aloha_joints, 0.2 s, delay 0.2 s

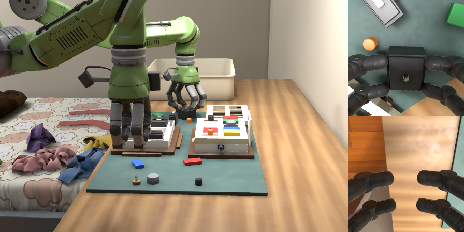R joints 25 -5 55 65 116 153 3, 472 -376 149, 0 0 -100, 4 100 0, 24, tips 18 -20 130, 18 20 130, -18 20 131, -18 -20 131. L joints 13 9 40 45 38 -114 -22, 551 308 34, 0 0 -100, -69 73 0, 39, tips 18 28 130, 18 -27 130, -18 -27 130, -18 27 130. Torso joints 769. Base. Camera 588 -1186 430, -5 96 -27, 100 5 -2
[0.233, 0.152, 0.693, 0.786, 0.661, -1.995, -0.385, 0.31, 0.018, 0.028, 0.130, 0.018, -0.027, 0.130, -0.018, -0.027, 0.130, -0.018, 0.027, 0.130, 0.429, -0.093, 0.957, 1.142, 2.023, 2.667, 0.058, 0.19, 0.018, -0.020, 0.130, 0.018, 0.020, 0.130, -0.018, 0.020, 0.131, -0.018, -0.020, 0.131, 0.769, 0.000, 0.000, 0.000]

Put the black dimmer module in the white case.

[0.227, 0.105, 0.799, 0.805, 0.727, -2.112, -0.314, 0.19, 0.018, 0.023, 0.128, 0.018, -0.019, 0.127, -0.018, -0.019, 0.127, -0.018, 0.019, 0.127, 0.430, -0.096, 0.959, 1.143, 2.023, 2.668, 0.056, 0.19, 0.018, -0.020, 0.130, 0.018, 0.020, 0.130, -0.018, 0.020, 0.131, -0.018, -0.020, 0.131, 0.769, 0.000, 0.000, 0.000]
